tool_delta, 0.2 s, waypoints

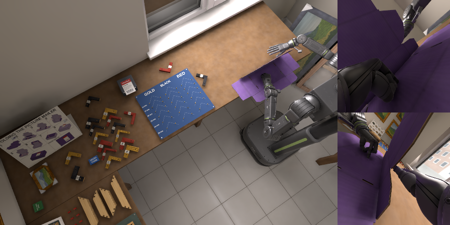R 836 1646 1041, -33 94 -9, -91 -34 -22, 29, tips 54 83 64, 23 120 82, 4 129 86, -15 121 82, -33 103 72. L 736 1674 861, -1 81 59, 2 59 -81, 0, tips 18 -37 67, 14 -41 105, 5 -36 62, -8 -34 55, -19 -33 50. Base. Camera 2444, -1 95 32, 100 1 0

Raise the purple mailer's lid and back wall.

R462502510500495511501t499500500i500500499r500500500l499501499 L499505507498500500500t501499500i500504499m500500500r500501501l500500500 B500500500
